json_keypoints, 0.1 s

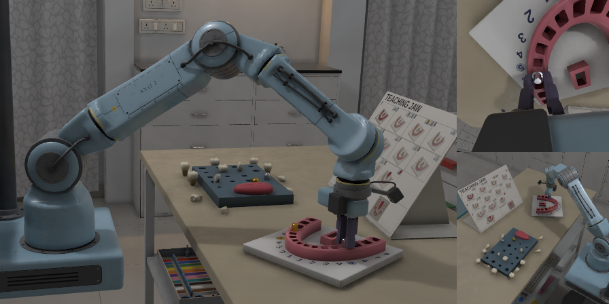R 584 -303 57, 0 -1 -100, -25 97 -1, 15. Base. Camera 42 -1371 494, 26 94 -23, 96 -26 3
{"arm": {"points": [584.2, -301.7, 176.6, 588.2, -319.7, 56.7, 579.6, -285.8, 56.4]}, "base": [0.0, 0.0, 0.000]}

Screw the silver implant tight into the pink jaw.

{"arm": {"points": [583.4, -297.0, 174.6, 579.2, -310.7, 54.6, 585.5, -282.8, 54.6]}, "base": [0.0, 0.1, 0.000]}
